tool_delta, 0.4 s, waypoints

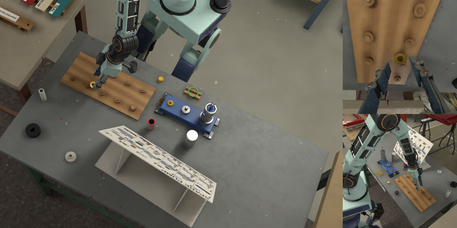R -111 1425 766, -37 93 -1, 1 0 -100, 46. Base. Camera 1495, 11 91 40, 99 -12 0

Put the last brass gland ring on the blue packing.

R502501536497497500500
